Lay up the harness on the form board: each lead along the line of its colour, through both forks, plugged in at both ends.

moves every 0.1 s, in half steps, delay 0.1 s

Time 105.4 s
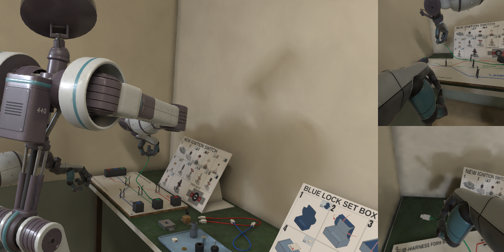C510 R456638772499597525600499506000t525546633i529564636m509555579e487564661 L385662699549587491453518414009t524463634i526421635m508446593e267628597

R498570520502504499500e458532509
R497566519e460528508
R496562517502502499500e461528506
R497560512e465528504
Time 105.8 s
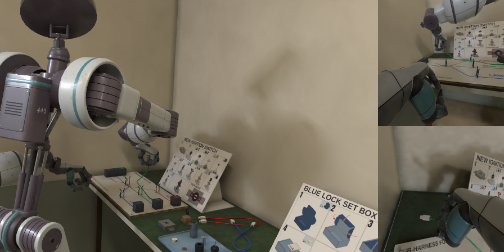C510 R456652776500597525600499504000t525546633i529564636m509555579e478571663 L385662698549587491453518414009t524463634i526421635m508446593e267628597

R497554508
R499546507
R498540505t500506497i500493495
R498534501t500504498i500495497
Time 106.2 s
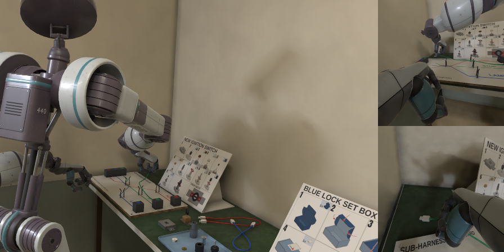C510 R455664778500597525600499504000t524546633i528564636m509555579e472576663 L385662699549587491453518414009t524463634i526421635m508446593e267628597

R498522501i501496497
Ri501496497m500500501
Rt500504499m500500502
hold
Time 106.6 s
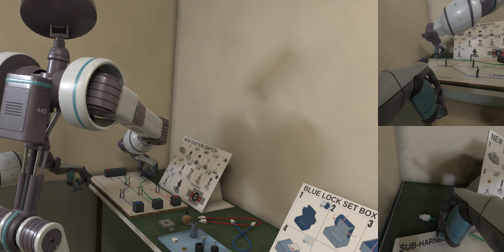C510 R455666778500597526600499504000t524546633i528564636m509555580e471578663 L385662699549587491453518414009t524463634i526421635m508446593e267628597

R500502500
Rm500500501
hold
hold
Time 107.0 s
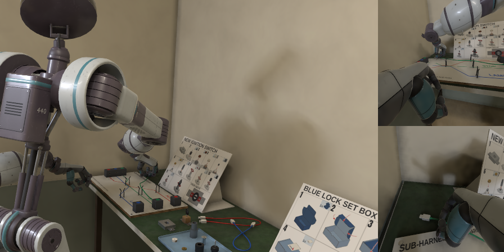C510 R455666778500597526600499504000t524547633i528565636m509555581e471578663 L385662698549587491453518414009t524463634i526421635m508446593e267628597

Rt500502499i500497498m500500501
Rt500498499i500503498m500499505
Rt500493500i499511499m500499508
Rt500491500i498514500m500500505
Rm499500507
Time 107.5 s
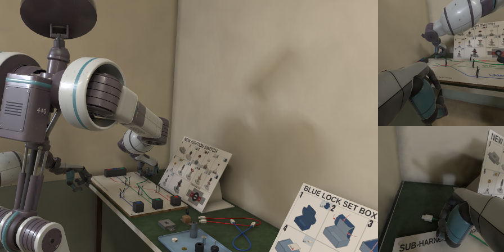C510 R455666778500597526600499504003t524541633i527574635m509554588e471578663 L385662698549587491453518414009t524463634i526421635m508446593e267628597

hold
hold
Rm500500501
hold
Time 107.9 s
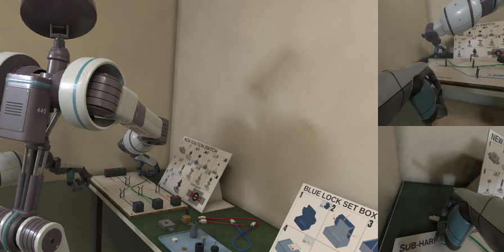C510 R455666778500597526600499504009t524537633i526579636m508554593e471578663 L385662698549587491453518414009t524463634i526421635m508446593e267628597

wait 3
R500494500
R500482500
R500474500
R500476500
R500484500
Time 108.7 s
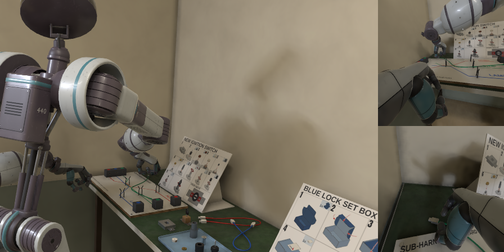C510 R455662778500597526600499503009t524537633i526579636m508554593e473576663 L385662699549586491453518414009t524463634i526421635m508446593e267628597

hold
hold
hold
R500498500
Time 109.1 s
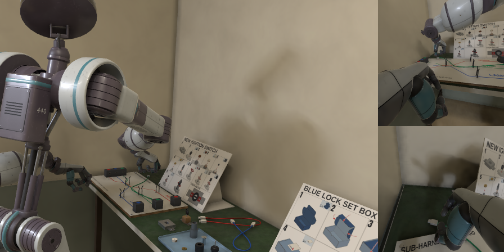C510 R455661778500597526600499504009t524537633i526579636m508554593e473576663 L385662698549587491453518414009t524463634i526421635m508446593e267628597

hold
hold
hold
R501500497505500502500e514494496
R500500496509498507500
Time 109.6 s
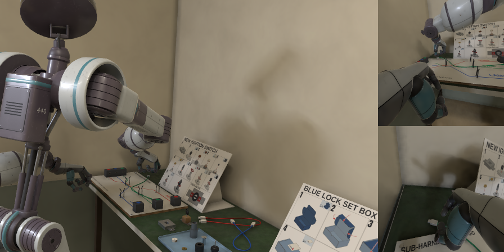C510 R455660778500597526600499504009t524537633i526579636m508554593e474575662 L385662698549586491453518414009t524463634i526421635m508446593e267628597

R504502494511496510500
R504506494512496512500
R504506494512496512500
R500508496514496512500
